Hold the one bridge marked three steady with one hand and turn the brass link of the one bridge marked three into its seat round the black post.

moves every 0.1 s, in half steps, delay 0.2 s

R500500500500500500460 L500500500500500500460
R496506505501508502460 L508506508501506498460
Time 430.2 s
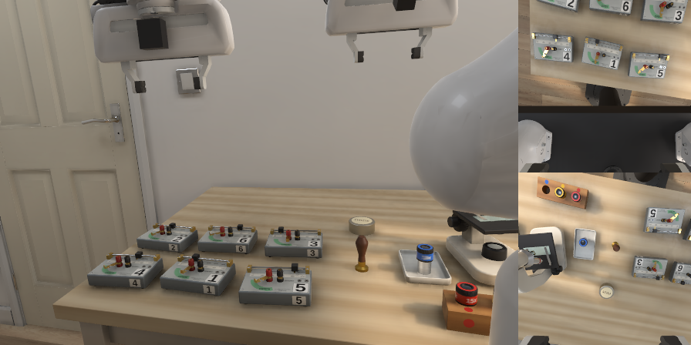C514 R553496408500600500401500511080e555436288 L465502391500600500599500489080e370433320

R490516514500520508460 L519518522501516498460
R480534526500534515500 L533534538501526496500
R473552536501546519500 L546548550504534495500
R468564541498554522460 L551558556504536495460
R467572545497556524479 L551562556504536493460
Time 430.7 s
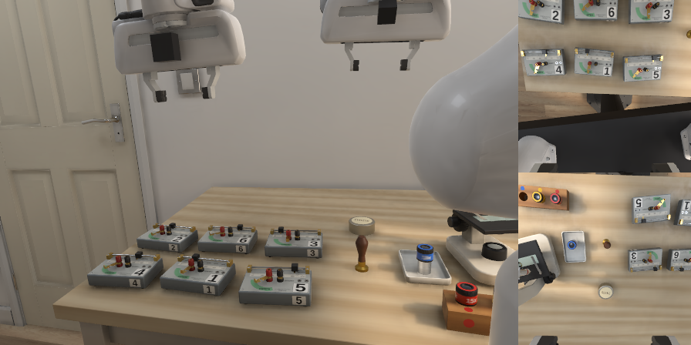C514 R549501412492600501405492530057e554435292 L471507397502600500597498474057e374432325

R467580545496554524500 L547566554506534493473
R468584541493552525500 L548566551506532493500
R470586542491550525500 L546572550506532493500
R471588538489548524500 L543574547506532493500
R472590534490546522500 L540574544506532493500
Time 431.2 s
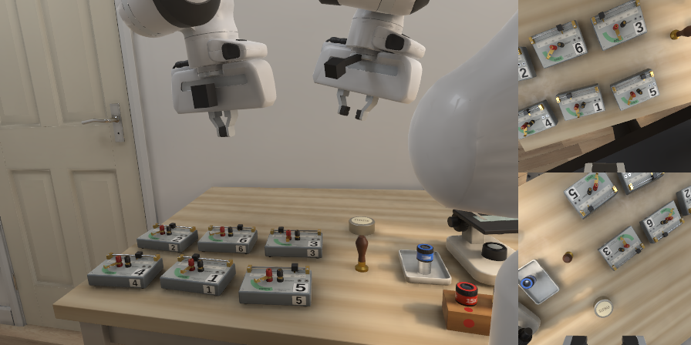C514 R541522425472596505437478574025e554432308 L485525412507600502582495443000e390433340

R476594533488544522500 L540578544505530495500
R476592529485542523500 L536582541507530496500
R478594527485540523500 L535584539508530494500
R481596524483538522500 L530584533508530494500
R482596522482538522500 L529586531508530494500
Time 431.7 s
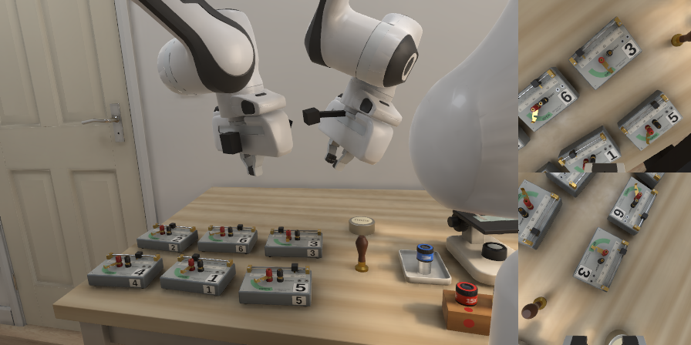C514 R534545433456589508475480595025e556434330 L495544423511599504563496422000e406441355

R486590519482536520500 L524584525507528496500
R490580514485530519500 L518576519507526496500
R493562509488522513500 L513558514505520495500
R495540505492514508500 L507538506505512497500
R497518503496508505500 L503518503
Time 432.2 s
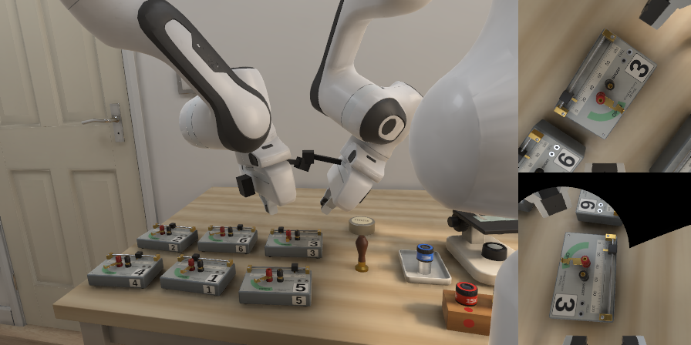C514 R530572439441580511514497599025e557443354 L502569431517598506536499407000e418452368

L502506501501502498500
hold
R500500500
hold
hold
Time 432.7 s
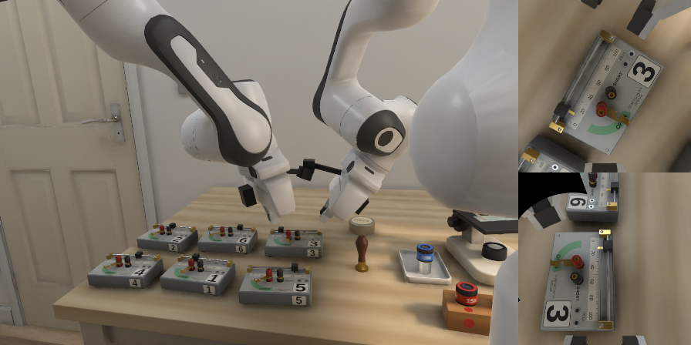C514 R529575439440579512519500598025e557447359 L503573432518598506533500405000e420455371

R496506501 L500504500
R491512502 L500510500
R487522503 L498516499
R489526503 L498518499
R491526502 L500518500
R496524501 L500516500
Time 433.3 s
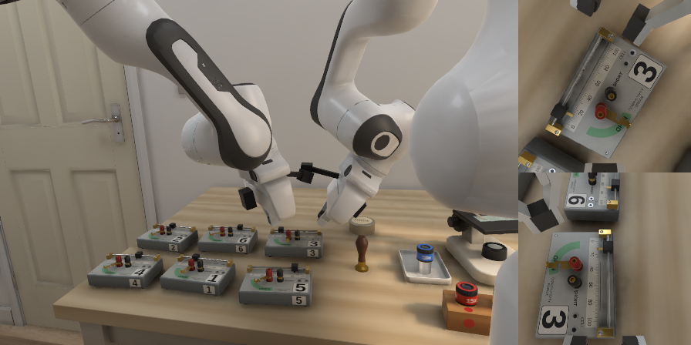C514 R528578440439579512519500598025e557448361 L503575432518598506533500405000e420456372

R496518501 L500512500
R498510499 L500506500
R500502500 L501502498
hold
hold
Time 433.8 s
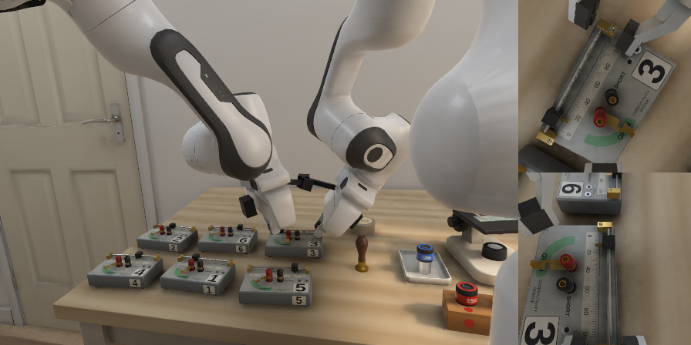C514 R526584440439579512519500598025e557451365 L503578432518598506533500405000e421458373

hold
R500500500500500500475 L499504502
L501510502
L504516501
L504520501
L504520501
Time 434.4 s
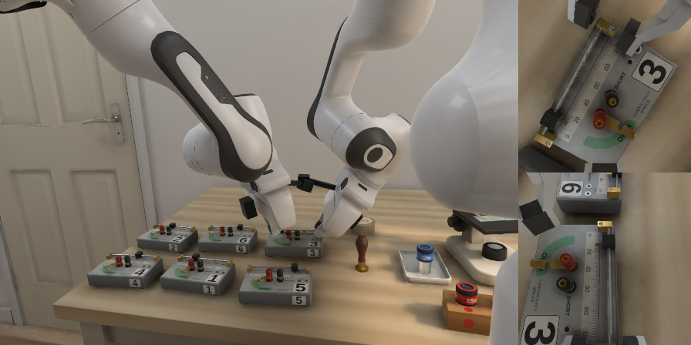C514 R526584440440579512519500598025e557451365 L503579432518598506533500405000e422459373

L503514503
R500504500 L502510501
R500506500 L500508500
hold
hold
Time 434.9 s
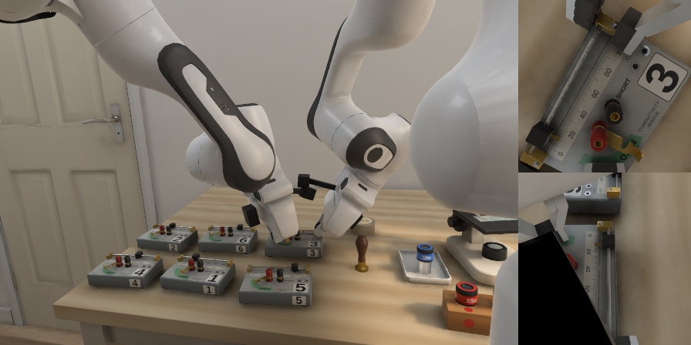C514 R526584440440579512519500598015e557451365 L504584432518598506533500405000e424462375

hold
L506500500
L513500497
L519500491501500496500
L522498487505500491500
L521500483505500491500
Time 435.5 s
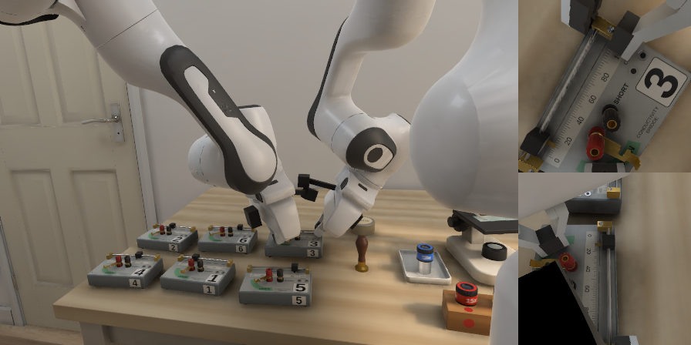C514 R526584440439579512519500598015e557451365 L505584432518598506533500405000e425463375

L518500478502502492500
L520500479502502492500
L523500485504500493500
L524500494505500491500
L521500506505502489500
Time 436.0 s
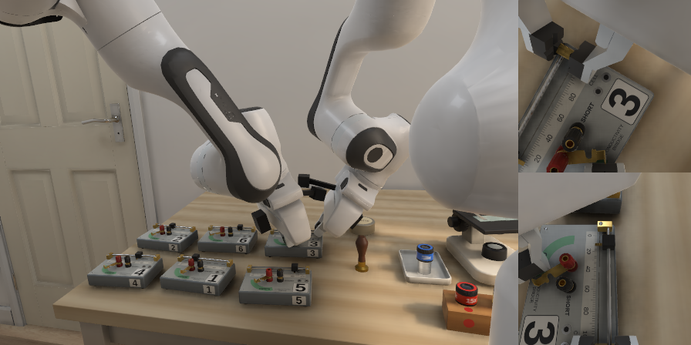C514 R526584440439579512519500598015e557451365 L510584427525596509532500405000e426463374

L517500515503502488500
L513498514503500490500
L509500513
L505500512
L502500509
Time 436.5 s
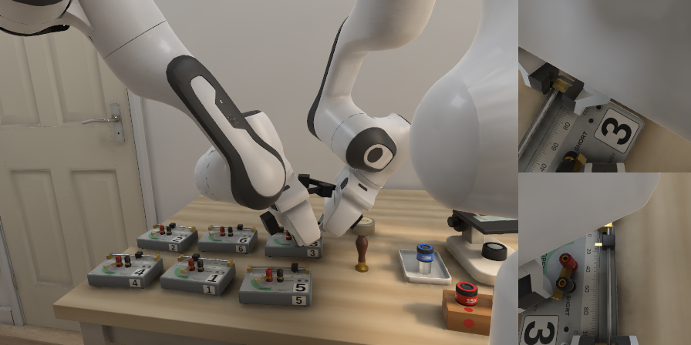C514 R526584440439579512519500598015e557451365 L516584428534593512531501405000e427465376

L501500504501500498500
hold
hold
R500502500500500500510 L499498502
R500500500 L501496498
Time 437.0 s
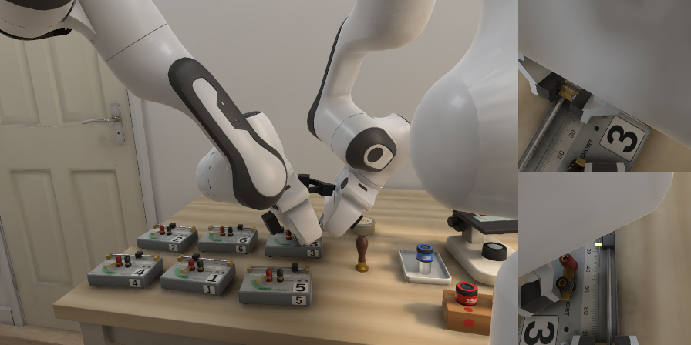C514 R526584440439579512519500598015e557451365 L517584429535593513531501405000e427466377

L497490495
L496482493
L493472494
R500498500 L488466497
R504492499 L485458502
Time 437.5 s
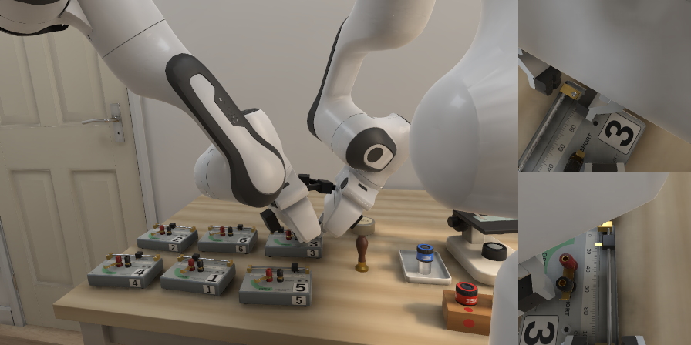C514 R526584440439579512519500598025e557451365 L516582429536593513532501405000e426464376

R511480499 L484452506
R524456496 L481446507
R531434494 L476442510e471464477
R533422494 L476444510
R529424493 L480450511
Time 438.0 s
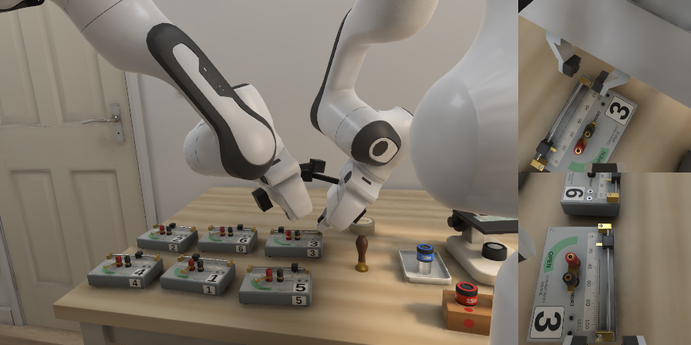C514 R529579439439579512519500598025e557448361 L512569429536593513532501405000e419456372

R522442496 L483466510
R515462498 L490478506
R506482500 L496492501
hold
hold
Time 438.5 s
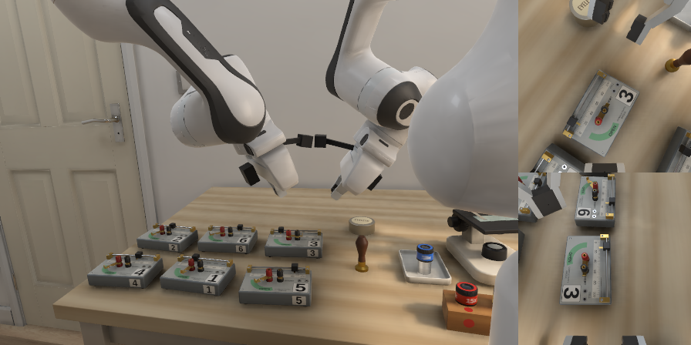C514 R536561438440579512519500598025e558440348 L507558432536593513532501405000e413450368

hold
hold
hold
hold
hold
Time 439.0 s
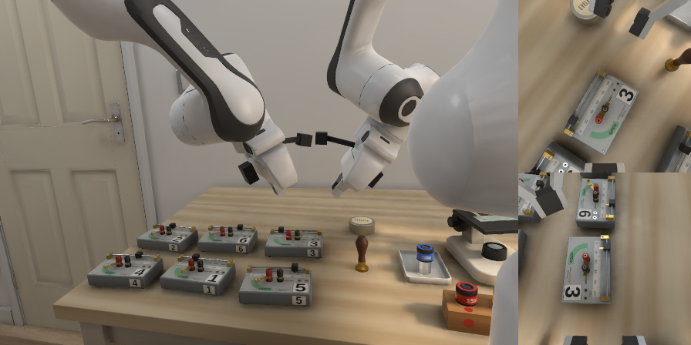C514 R536561438439579512519500598025e558440347 L507558432535593513532501405000e413449368

hold
hold
hold
